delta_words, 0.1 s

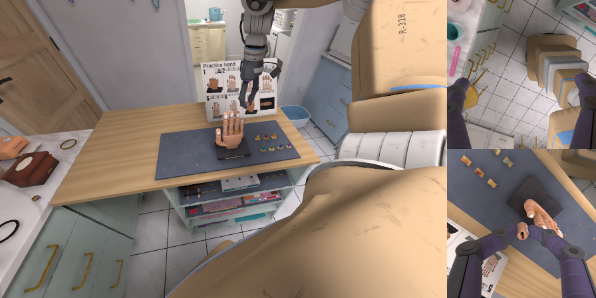R 88 292 486, 0 100 0, -63 0 -78, 9, tips 0 -12 146, 0 14 146. L -413 200 -55, 0 100 0, 76 0 65, 126, tips 0 75 146, 0 -74 147. Base. Head -40 48. Camera 536, 0 74 67, 100 0 0

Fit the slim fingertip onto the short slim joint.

R left 10 down 6 near 7 ccw 16 close 9t500513495i500481492 L right 0 B500500500
